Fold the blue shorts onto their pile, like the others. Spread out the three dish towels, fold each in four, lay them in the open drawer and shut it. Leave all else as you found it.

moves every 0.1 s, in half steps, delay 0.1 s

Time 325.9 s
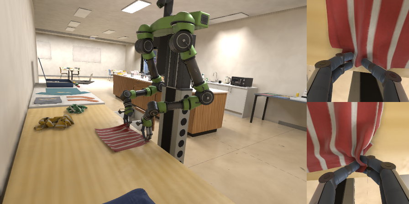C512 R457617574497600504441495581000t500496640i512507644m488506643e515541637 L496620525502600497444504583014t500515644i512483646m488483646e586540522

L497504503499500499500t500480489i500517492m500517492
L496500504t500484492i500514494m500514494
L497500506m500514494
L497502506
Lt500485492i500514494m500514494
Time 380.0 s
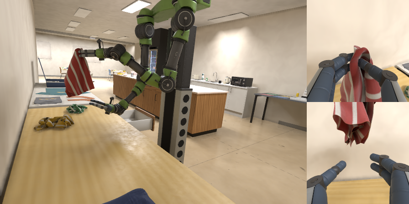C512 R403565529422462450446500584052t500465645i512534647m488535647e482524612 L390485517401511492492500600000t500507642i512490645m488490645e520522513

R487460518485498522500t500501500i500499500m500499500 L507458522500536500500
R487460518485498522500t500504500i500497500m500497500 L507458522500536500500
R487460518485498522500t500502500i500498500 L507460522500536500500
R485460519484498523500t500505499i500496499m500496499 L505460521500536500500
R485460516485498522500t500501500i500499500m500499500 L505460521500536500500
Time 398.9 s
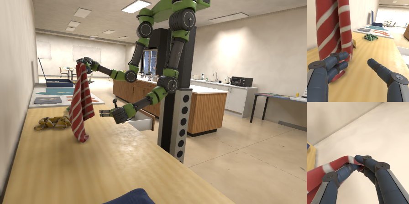C512 R383501526506472404455413522000t500497644i512501646m488503647e454521603 L428576515424520562563500578040t500529646i512472647m488472647e524523507

R504496498496492502500
hold
hold
hold
hold
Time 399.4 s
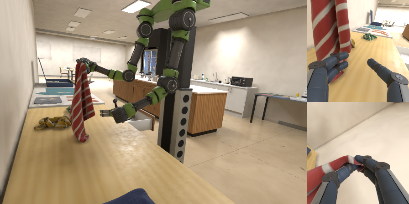C512 R384500526512469406455414522000t500497644i512501646m488503647e451520602 L429576516425521562564500577040t500529646i512472647m488472647e524523508

hold
hold
hold
hold
hold
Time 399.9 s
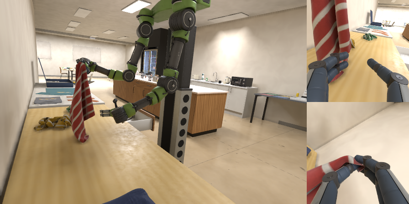C512 R384500526512469406455414522000t500497644i512501646m488503647e451520602 L429576516425521562564500577040t500529646i512472647m488472647e524523508

hold
hold
hold
hold
R503488500497500500500 L503490500
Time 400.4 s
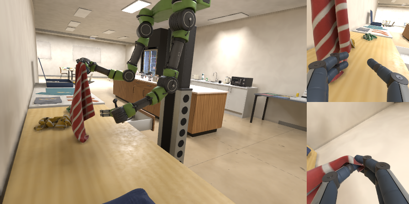C512 R384500526512469406455414522000t500497644i512501646m488503647e451520602 L429576516425521562564500577040t500529646i512472647m488472647e524523508

R501474499 L504478498501498501500t500501500i500499500m500499500
R501454496494502500500 L504462496501494501500
R501436493492502500500 L507450493503492503500
R500426492490504499500 L507442493502490504500
R500422492487504499500 L508438491502490504500t500501500i500499500m500499500
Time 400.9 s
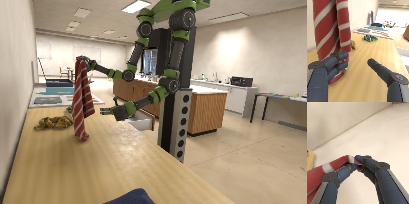C512 R383495525512467406455414524000t500497644i512501646m488503647e450520602 L429572516423520561562500578041t500530646i512471647m488471647e527523509

R500422492487504499500 L507436493502488504500
R500422492487502499500 L507436493504488504500t500501500m500499500
R500422492489502498500 L507436493504488504500
R500420492490502499500 L508436491504490504500t500501500i500499500m500499500
R501422490490502499500 L508436491502490504500
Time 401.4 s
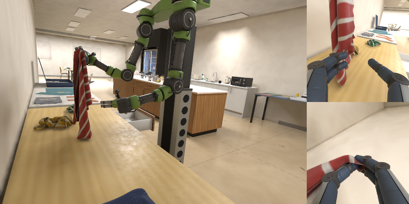C512 R383480523509460409455417532000t500497644i512501646m488503647e447519601 L430560514418517555556500583043t500531646i512470647m488470647e535524514

R502424491489504500500 L507438493502490504500
R501432493490504499500 L505446494502492504500
R501446496490502499500 L505456494502492504500
R501466499 L504470496
R501482499
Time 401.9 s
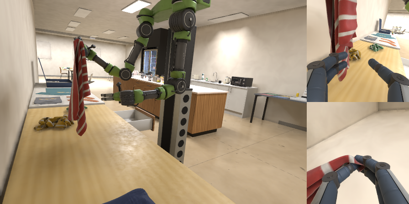C512 R382465522507454411455419538000t500497644i512501646m488503647e444517599 L430547512414515550550500586044t500531646i512470647m488470647e540524517

hold
hold
hold
hold
hold
